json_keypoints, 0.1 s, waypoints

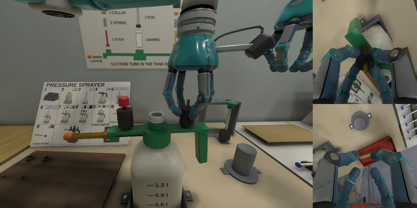R 501 -142 330, -1 0 -100, -76 -64 1, 29, tips 0 -21 123, 21 0 123, 0 21 123, -21 0 123. L 378 52 246, -1 0 -100, -82 -57 0, 24, tips 0 19 123, 19 0 123, 0 -18 122, -19 0 123. Base. Head 22 17. Camera 164 34 321, 89 35 -30, 37 -93 0
{"right": {"points": [501.8, -141.6, 449.5, 519.9, -126.2, 329.4, 482.4, -157.8, 329.7], "thumb": [0.0, -21.3, 123.3], "index": [20.9, 0.0, 123.3], "middle": [0.0, 21.2, 122.9], "ring": [-20.9, 0.0, 123.4]}, "left": {"points": [379.2, 51.1, 365.6, 360.5, 39.1, 245.7, 396.4, 64.2, 245.5], "thumb": [0.0, 19.2, 123.1], "index": [18.7, 0.0, 122.6], "middle": [0.0, -18.1, 122.3], "ring": [-18.6, 0.0, 122.7]}, "base": [0.0, 0.0, 0.000], "head": [0.376, 0.300]}

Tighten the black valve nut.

{"right": {"points": [502.4, -141.1, 449.1, 520.5, -125.7, 329.0, 483.0, -157.2, 329.3], "thumb": [0.0, -20.9, 123.4], "index": [21.1, 0.0, 123.5], "middle": [0.0, 21.9, 123.0], "ring": [-21.5, 0.0, 123.5]}, "left": {"points": [380.3, 51.9, 366.0, 367.6, 44.0, 246.0, 391.2, 60.8, 245.9], "thumb": [0.0, 5.6, 116.7], "index": [0.8, 2.0, 113.6], "middle": [-1.0, -1.2, 114.3], "ring": [0.4, 2.0, 112.7]}, "head": [0.366, 0.300]}
